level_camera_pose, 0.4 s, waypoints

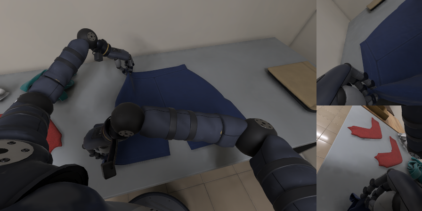R -171 464 168, 0 100 0, -99 0 10, 0, tips 15 48 121, 26 53 125, 3 55 125, -12 49 122, -27 51 109. L -155 473 583, 8 100 3, -93 9 -36, 0, tips 20 -42 123, 26 -57 126, 4 -55 125, -13 -51 122, -27 -53 109. Base. Head 22 52. Camera 1327, 0 79 62, 100 0 0
R457616292500600500401500510000t500500500i500500500m500500500r500500500l500500500 L461618396508600503407509464000t500500500i500500500m500500500r500500500l500500500 B500500500 E500500

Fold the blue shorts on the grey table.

R458614292500600500400500509000t504525485i493483492m502490495 L462617396508600503408509463000t500469483i494520491m500509496
